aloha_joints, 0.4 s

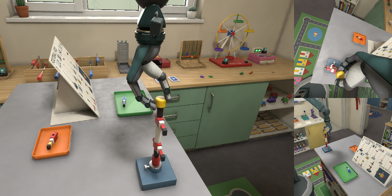R joints -71 55 80 45 18, 214 528 1053, -36 -48 -80, 48 64 -60, 24, tips 14 25 124, 24 64 125, 6 64 125. Torso joints 866. Base. Camera -160 721 1282, 81 -35 -47, -37 -93 4
[-1.241, 0.969, 1.393, 0.779, 0.317, 0.25, 0.014, 0.025, 0.124, 0.024, 0.064, 0.125, 0.006, 0.064, 0.125, 0.866, 0.000, 0.000, 0.000]

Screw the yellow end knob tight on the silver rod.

[-1.216, 0.896, 1.547, 0.699, 1.200, 0.10, 0.017, 0.039, 0.121, 0.023, 0.057, 0.123, 0.006, 0.059, 0.123, 0.866, 0.000, 0.000, 0.000]
